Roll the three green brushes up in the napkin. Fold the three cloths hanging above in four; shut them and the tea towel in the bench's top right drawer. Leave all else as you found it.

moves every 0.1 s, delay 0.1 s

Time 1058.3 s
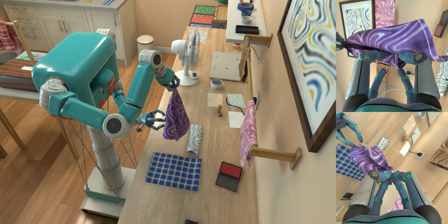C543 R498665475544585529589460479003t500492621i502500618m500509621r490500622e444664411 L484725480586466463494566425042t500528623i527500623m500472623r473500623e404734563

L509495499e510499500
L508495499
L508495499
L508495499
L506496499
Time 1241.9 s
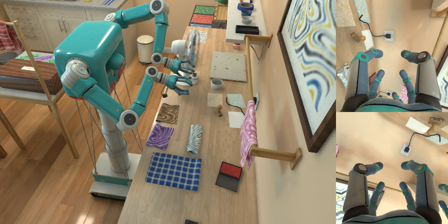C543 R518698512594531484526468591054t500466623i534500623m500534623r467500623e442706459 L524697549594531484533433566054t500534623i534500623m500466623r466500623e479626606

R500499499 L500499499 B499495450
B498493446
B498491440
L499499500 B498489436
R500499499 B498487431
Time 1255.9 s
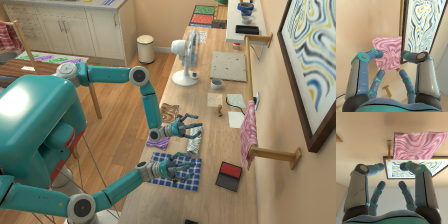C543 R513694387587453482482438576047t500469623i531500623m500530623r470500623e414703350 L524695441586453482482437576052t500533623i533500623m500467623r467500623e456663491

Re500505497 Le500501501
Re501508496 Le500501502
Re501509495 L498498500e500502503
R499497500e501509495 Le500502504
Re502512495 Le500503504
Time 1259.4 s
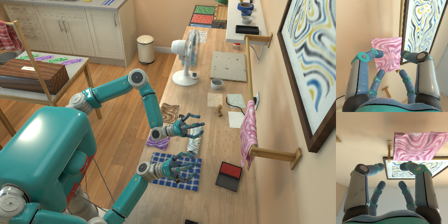C543 R518693386586453483481438576047t500469623i531500623m500530623r470500623e427735341 L529694440586453483481438576052t500533623i533500623m500467623r467500623e456676501

B547500502
B542500501
B529500499
B514500499
hold
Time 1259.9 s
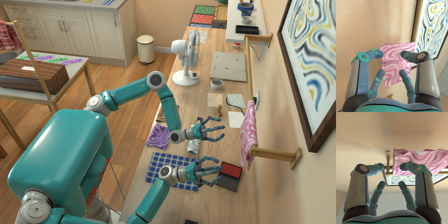C543 R540694382587453483481438576047t500469623i531500623m500530623r470500623e448735337 L550695437587453483481438576052t500533623i533500623m500467623r467500623e475675498

hold
hold
hold
hold
hold
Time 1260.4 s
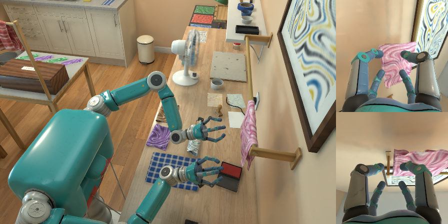C543 R540694382587453483481438576047t500469623i531500623m500530623r470500623e449735337 L550695436587453483481438576052t500533623i533500623m500467623r467500623e477676498

R504498501497500498500t500501500i499500500m500499500r501500500 L505499499500500498500t500499500i498500500m500501500r501500500
R511499502494500497500t500504499i494500499m500493499r506500499 L513501498499500496500t500495499i493500498m500507498r506500499
R515500502493500497500t500502500i498500500m500499500r501500500 L516502497499500495500t500498500i498500500m500502500r502500500
R513499503493500497500t500504499i494500498m500494498r506500498 L514502497499500495500t500496499i494500499m500506499r506500499
R512499503493500497500t500499500i501500500m500502500r499500500 L513500497499501495500t500501501i502500501m500498501r499500501
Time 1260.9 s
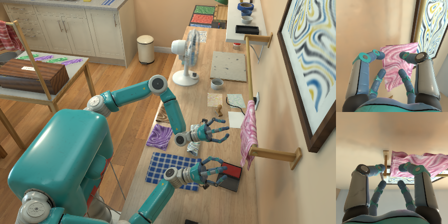C543 R544694383585449487479445581042t500472623i528500623m500527623r473500623e450732338 L555695435584448484478440577045t500530623i529500623m500471623r470500623e479679495

R513498502493500497500m500501501 L514500497499500496500t500499500i499500500m500501500r501500500
R514499501494499497500t500502500i497500500m500496500r503500500 L515500497499500496500t500501500i502500500m500498500r499500500
R514498501494499497500t500501501i500500501m500500501r500500501 L514500497500500497500i501500500m500499500r499500500
R515498501494499498500t500503499i495500499m500495498r505500499 L513499497500500497500
R514497501495499498500t500500501i501500501m500502501r499500501 L513498498499500497500e504509486
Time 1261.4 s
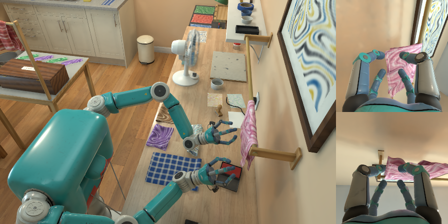C543 R552694384582443494475456586038t500473623i526500623m500525623r474500623e452727341 L563696434580442484474442577046t500530623i529500623m500471623r471500623e481685489

R515498500495499498500m500502500 L514499498499500497500e503508485
R514498499495500498500t500499501 L513499497500500497500
R508498501i501500500m500501500 L507499498
R502498501
hold
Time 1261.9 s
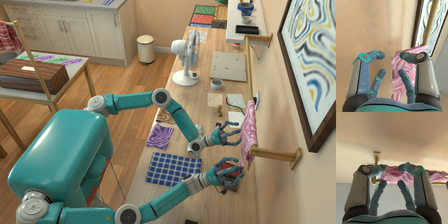C543 R559693384580440499474463589040t500473624i526500623m500526623r474500623e454720348 L569696433577438484471444578046t500530623i529500623m500471623r470500623e483690483

L499498500
hold
R499498500
R499496499 L500495500
R500492498 L501491500
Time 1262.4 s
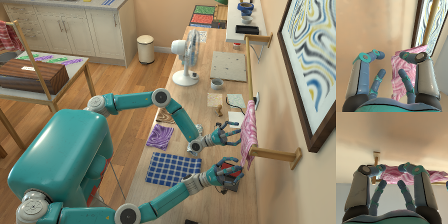C543 R559693384580440499474463589040t500473624i526500623m500527623r474500623e454720348 L569696433577438484471444578046t500530623i529500623m500471623r470500623e483690483

R500489498 L501489501
R499488499 L500489501r501500500
R499488500 L499489500t500496500i494500499m500506499r506500499
R499488500 L498489500t500499500i499500500m500501500r501500500
R499488500 L499489501t500497499i495500499m500505499r505500499
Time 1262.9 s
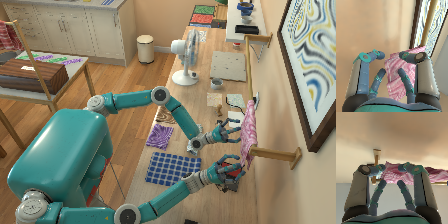C543 R559688383580440499474463589040t500473624i526500623m500527623r474500623e454718347 L570691432577438484471444578042t500528623i527500623m500473623r473500623e482687483

R498489500 L499490501t500501501i502500501m500498501r498500501
R498492500 L499493500t500501501
R499496500
hold
Li501500500r499500500
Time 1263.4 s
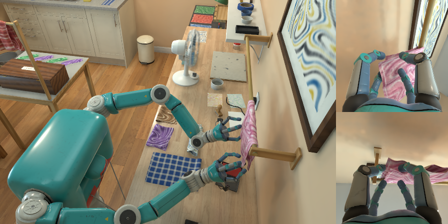C543 R559685383580440499474463589040t500473624i526500623m500527623r474500623e455717346 L570689433577438484471444578043t500528623i528500623m500472623r472500623e482685484

hold
hold
hold
L499498500
hold
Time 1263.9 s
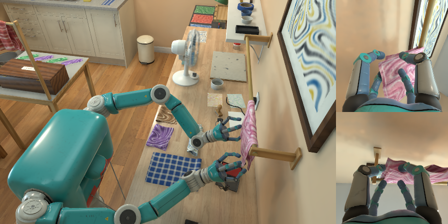C543 R559685383580440499474463589040t500473624i526500623m500527623r474500623e455717346 L570689433577438484471444578044t500529623i529500623m500472623r471500623e482685484

hold
R499499501t500503499i497500499m500497499r504500499 Lt500496499i496500499m500504499r505500499
Rt500507497i492500497m500492497r509500497 L499499500t500493498i490500497m500510497r510500497
R499499501501500500500t500502500i499500500m500499500r502500500 Lt500498499i498500499m500502499r502500499
Rt500503499i495500499m500496499r505500498 Lt500496499i495500499m500506499r505500499
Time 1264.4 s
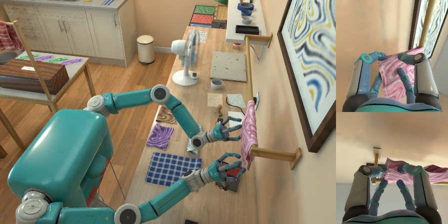C543 R559685384580440499474463589031t500478622i522500621m500522621r479500622e455717347 L570689432577438484471444578034t500524622i523500622m500477622r477500622e482685484

R499499501t500500502i500500502m500501502r499500502 L498499500t500499501i500500501m500500501r500500501
R499499501501500500500t500501500i499500500m500499500r502500500 Lt500499500i499500500m500501500r502500500
R499500501t500505498i494500498m500493498r507500498 Lt500495499i493500498m500507498r507500498
Rt500504500i496500500m500496500r503500500 L499499500t500496501i497500501m500503501r503500501
R499499501501500499500i498500501m500498501r501500501
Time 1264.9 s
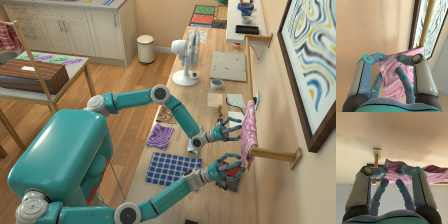C543 R559686384580440498474461588025t500481622i519500621m500519621r483500621e455717348 L570689432577438484471444578026t500520622i520500621m500481621r481500621e482686484

R499499501t500499501i501500501m500501501r499500501 Lt500497501i499500502m500501502r501500502
R499499502t500504499i494500498m500494498r507500498 L498499500t500499500i499500500m500501500r501500500
R499500501t500501500i499500500m500499500r501500500 Lt500495498i493500497m500507497r507500497
R499499500501500500500t500505498i494500498m500494498r506500498 Lt500499500i497500500m500502500r502500500
R499499500t500508496i489500495m500490495r510500495 Lt500496498i495500498m500505498r505500498
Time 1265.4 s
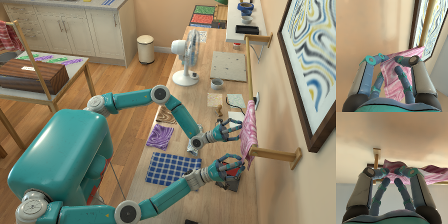C543 R560686384580440497473461588019t500484622i516500622m500516622r485500622e454716350 L570689432577438484471444578018t500516622i516500622m500485622r484500622e482686484

R499498501500500500500t500510495i486500493m500487493r513500493 Lt500493497i491500496m500509496r509500496
Rt500507497i490500495m500490495 Lt500491495i487500493m500513493r513500493
R498498500r507500497 Lt500494498i492500496m500509496r509500496
Rt500503499i495500498m500495498r506500497 Lt500498500i497500499m500504499r504500499
Ri496500498m500496499r504500498 Lt500500501i500500501m500502500r502500500
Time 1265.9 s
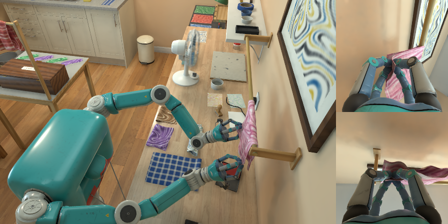C543 R559686384580440497473460588004t500490619i508500619m500508618r492500619e454716350 L570689432577438484471444578005t500510620i508500619m500491619r491500619e482686484

Rt500501500i498500500m500498500r502500499 Li501500501m500500501r501500500
Rt500500501i500500501m500500501r500500501 Lt500501501i502500502m500499501r500500501
Rt500499501i502500501m500502501r499500501 Li502500502m500499501r499500501
Rt500498501i502500501m500502501r498500501 Lt500501501i503500502m500498501r499500501
Rt500498501i502500501m500502501r498500501 Lm500498501r499500501
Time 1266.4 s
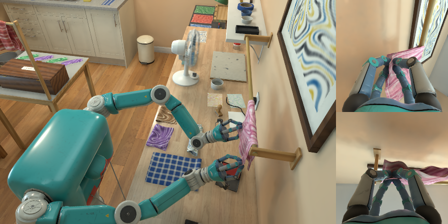C543 R559686384580440497473460588007t500489621i510500620m500510620r491500620e454716350 L570689432577438484471444578008t500511622i511500621m500490621r490500621e482686484

Ri503500502m500503502r498500502 Lr498500501
Rt500499501r498500502 Lt500504501i504500501m500495502r495500501
Rt500499501m500503501r498500501 Lt500505501i504500501r495500501
Lm500496501
hold
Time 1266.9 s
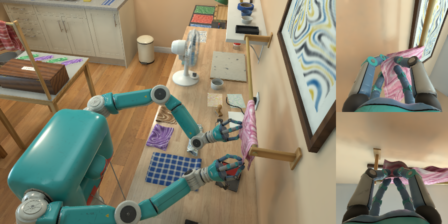C543 R559686384580440497473460588013t500487622i512500622m500514622r488500622e454716350 L570689432577438484471444578017t500515623i515500623m500485623r485500623e482686484

Ri501500500
hold
hold
Rm500500501
Ri501500501
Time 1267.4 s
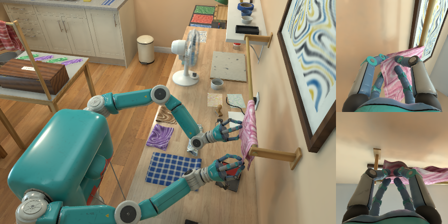C543 R559686384580440497473460588014t500487623i513500622m500514622r488500622e454716350 L570689432577438484471444578019t500517623i516500623m500484623r484500623e482686484

R499499500t500502499i497500499m500496499r503500499 Lt500498499i498500499m500502499r502500499
Rt500506497i491500496m500490495r509500496 L499499500t500495498i493500497m500507497r507500497
R499500500501500500500t500510495i485500492m500485492r514500492 Lt500495500i496500500m500504500r504500500
Rr512500493 L498500500m500503501
R499500501 Lt500497501i498500502m500502502r502500502
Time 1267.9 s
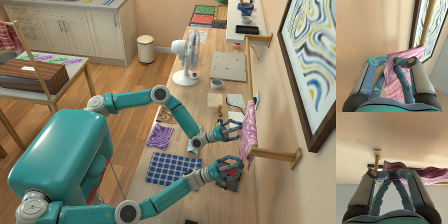C543 R560687384580440496474460588003t500492620i508500620m500508620r493500620e454716350 L570689432577438484471444578011t500512622i512500622m500488622r488500622e482686484

R499500500501500499500t500506497 Lt500496501i497500501m500504501r503500501
R499500500 L499499501t500495500i495500500m500505500r505500500
Rm500491495 Lt500495500i494500500m500506500r506500500
Ri490500494r510500494 Lt500494499i493500499m500507499r506500499
Lt500493499i492500500m500509501r508500500
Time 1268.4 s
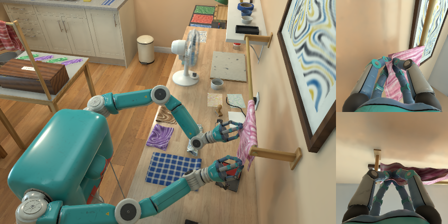C543 R560687384579439496473459587002t500492621i508500620m500508620r493500620e454716351 L570690432577438484471444578005t500509625i510500625m500491625r490500625e482686484

Lt500491498i497500498m500509500r510500500
Lt500496498m500505497r512500499
Lt500490495i485500496m500515494r514500494
Lt500486492i477500492m500523489r521500488
Lt500483490i472500487m500529485r526500484
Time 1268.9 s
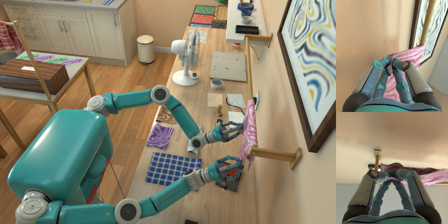C543 R560687384579439496473459587002t500492621i508500620m500508620r493500620e454716351 L570690432577438484471444578002t500506625i509500628m500491628r492500628e482686484

Rr510500494
Li473500484
hold
R499498500 Lm500530484
hold
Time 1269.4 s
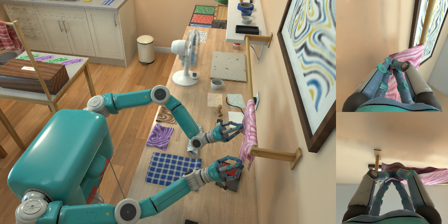C543 R560687384579439496473459587002t500492621i508500620m500508620r493500620e454716351 L570690432577438484471444578001t500505624i508500628m500491629r494500627e482686484

hold
Rt500507496
Ri489500494
hold
hold
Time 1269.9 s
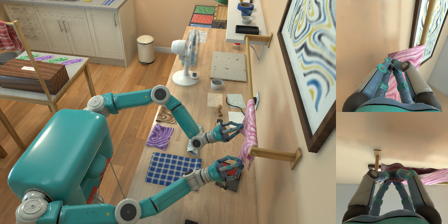C543 R560687384579439496473459587002t500492621i508500620m500507620r493500620e454716351 L570690432577438484471444578000t500505624i508500628m500491629r494500627e482686484

hold
hold
hold
hold
hold
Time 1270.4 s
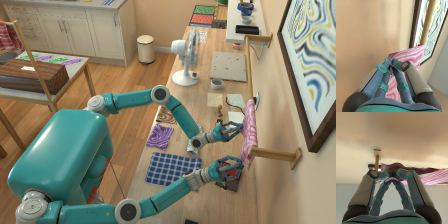C543 R560687384579439496473459587002t500492621i508500620m500507620r493500620e454716351 L570690432577438484471444578000t500505625i508500628m500491629r494500627e482686484

hold
Rr510500494
hold
hold
hold
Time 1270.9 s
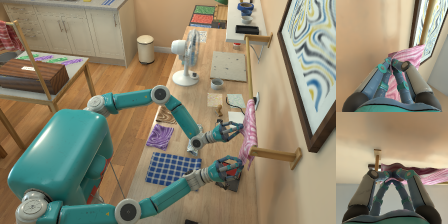C543 R560687384579439496473459587002t500492621i508500620m500508620r493500620e454716351 L570690432577438484471444578001t500505625i508500628m500491629r494500627e482686484

hold
hold
hold
Li474500485
hold
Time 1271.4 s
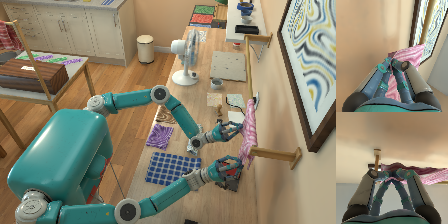C543 R560687384579439496473459587002t500492621i508500620m500508620r493500620e454716351 L570690432577438484471444578000t500505624i508500628m500492628r494500627e482686484

hold
hold
hold
hold
hold
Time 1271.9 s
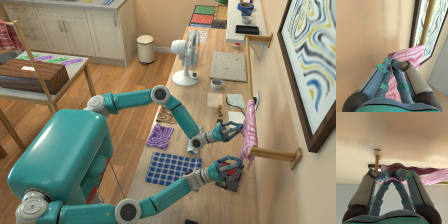C543 R560687384579439496473459587002t500492621i508500620m500508620r493500620e454716351 L570690432577438484471444578000t500505624i508500628m500492628r494500627e482686484

hold
hold
hold
hold
hold
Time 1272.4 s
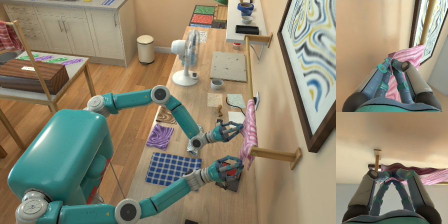C543 R560687384579439496473459587002t500492621i508500620m500508620r493500620e454716351 L570690432577438484471444578000t500505624i508500628m500492628r494500627e482686484

hold
hold
hold
hold
hold
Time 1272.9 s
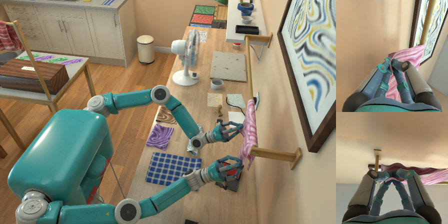C543 R560687384579439496473459587002t500492621i508500620m500508620r493500620e454716351 L570690432577438484471444578000t500505624i508500628m500492628r494500627e482686484

hold
hold
hold
hold
hold
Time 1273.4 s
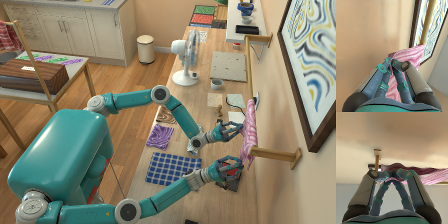C543 R560687384579439496473459587002t500492621i508500620m500508620r493500620e454716351 L570690432577438484471444578000t500505624i508500628m500492628r494500627e482686484

hold
hold
hold
R494496501 L494495502
R488494501 L488493503
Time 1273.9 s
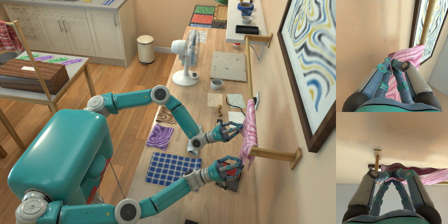C543 R560687384579439496473459587002t500492621i508500620m500508620r493500620e454716351 L570690432577438484471444578000t500505624i508500628m500492628r494500627e482686484

R486493500 L486491503
R486493501 L486490503
R486493502 L487491504
R487494502 L488492504e497491507
R491495500 L492494502e498493502
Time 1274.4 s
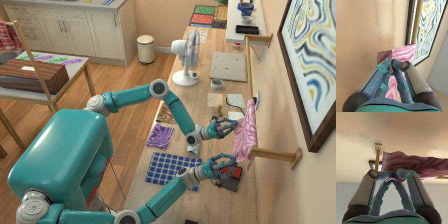C543 R553685385580440496473459587002t500492621i508500620m500508620r493500620e454721343 L563686434577439484471444578000t500505624i508500628m500492628r494500627e480682489

hold
Rm500490495
hold
hold
hold
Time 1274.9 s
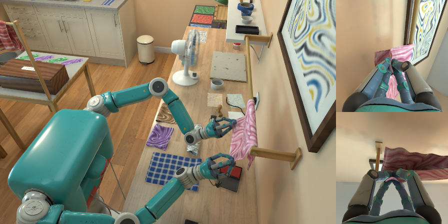C543 R552684385579439496473459587002t500492621i508500620m500507620r493500620e454722341 L562685435577438484471444578000t500505624i508500628m500492628r494500627e480680490

Rm500490494r511500494
hold
hold
hold
hold
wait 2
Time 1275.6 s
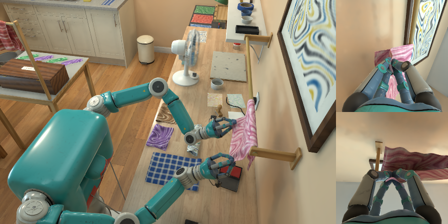C543 R552684385579439496473459587002t500492621i508500620m500507620r493500620e454722342 L562685435577438484471444578000t500505624i508500628m500492628r494500627e480680490

hold
hold
hold
hold
hold
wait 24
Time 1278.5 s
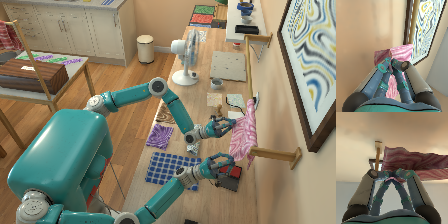C543 R552684385579439496473459587002t500492621i508500620m500507620r493500620e454722342 L562685435577438484471444578000t500505624i508500628m500492628r494500627e480680490

hold
hold
hold
hold
hold
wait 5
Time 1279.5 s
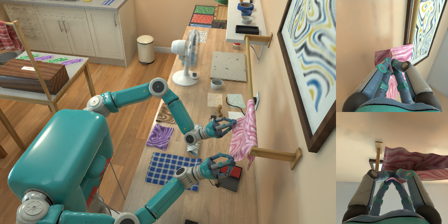C543 R552684385579439496473459587002t500492621i508500620m500507620r493500620e454722341 L562685435577438484471444578000t500505624i508500628m500492628r494500627e480680490

hold
hold
hold
hold
hold
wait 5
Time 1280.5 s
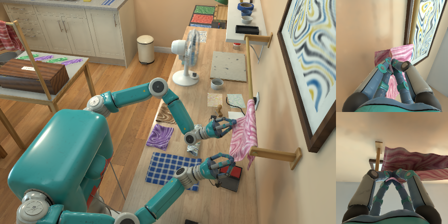C543 R552684385579439496473459587002t500492621i508500620m500507620r493500620e454722341 L562685435577438484471444578000t500505624i508500628m500492628r494500627e480680490

hold
hold
hold
hold
hold
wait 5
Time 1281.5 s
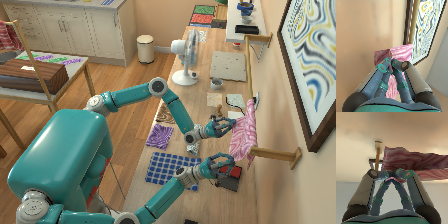C543 R552684385579439496473459587002t500492621i508500620m500507620r493500620e454722341 L562685435577438484471444578000t500505624i508500628m500492628r494500627e480680490

hold
hold
B493500495
B479500487
B465501477
R492495500 B457501471
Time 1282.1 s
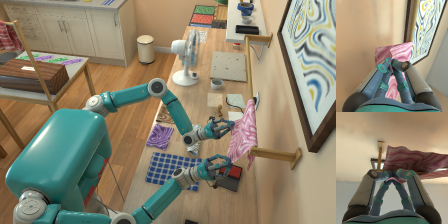C543 R547685383580440494475459588002t500492621i508500620m500507620r493500620e449722342 L558686433577439483473444578000t500505624i508500628m500492628r494500627e477680490

B459500471
B469499475
B485498481
R504501500
hold
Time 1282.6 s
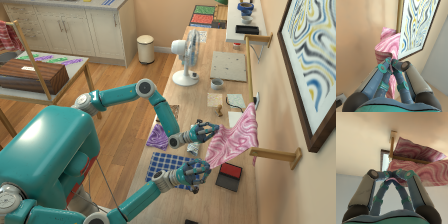C543 R528684376579439489481459589002t500492621i508500620m500508620r493500620e428722341 L543685425576438478478444580000t500505624i508500628m500492628r494500627e466680487

L498498502
hold
hold
hold
R500499500
